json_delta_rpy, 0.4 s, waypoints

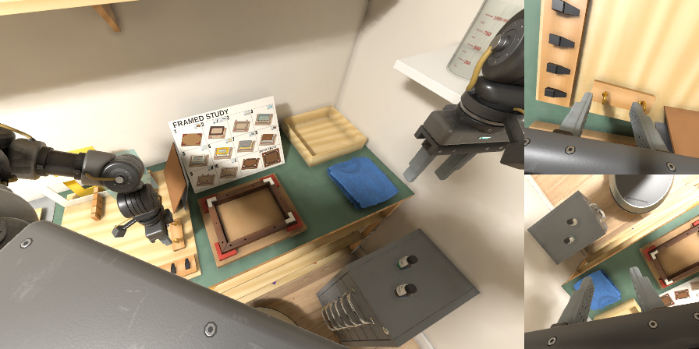R 450 -170 462, 0 0 -100, -42 91 0, 50. L 283 416 90, 0 1 -100, 73 68 1, 52. Base. Head 20 52. Camera 121 26 768, 58 21 -79, 34 -94 0

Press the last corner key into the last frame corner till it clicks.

{"right": {"position": {"x": -0.1, "y": -0.3, "z": -0.1}}, "left": {"position": {"x": -122.3, "y": 81.7, "z": -8.6}, "rotation": {"roll": -0.5, "pitch": 0.4, "yaw": -1.0}}, "head": {"pan": -0.1, "tilt": 0.0}}
